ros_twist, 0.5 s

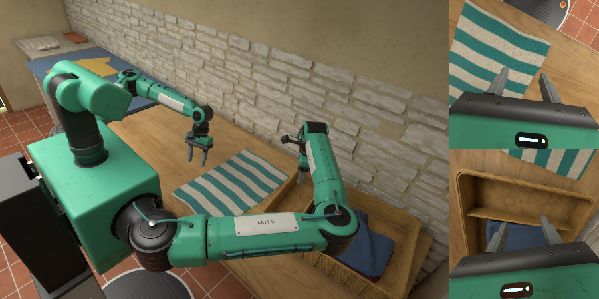R 682 -278 211, 4 2 -100, 87 49 4, 60. L 463 95 169, -27 -11 -96, -27 96 -3, 57. Base. Camera -73 -588 915, 57 55 -62, 72 -70 4

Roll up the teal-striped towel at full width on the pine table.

right_twist: {linear: {x: 0.000, y: 0.001, z: 0.000}, angular: {x: 0.00, y: 0.00, z: 0.00}}
right_gripper: {position: 0.060}
left_twist: {linear: {x: -0.052, y: 0.043, z: -0.035}, angular: {x: -0.29, y: 0.21, z: 0.60}}
left_gripper: {position: 0.057}
cmd_vel: {linear: {x: 0.000, y: 0.000}, angular: {z: 0.000}}
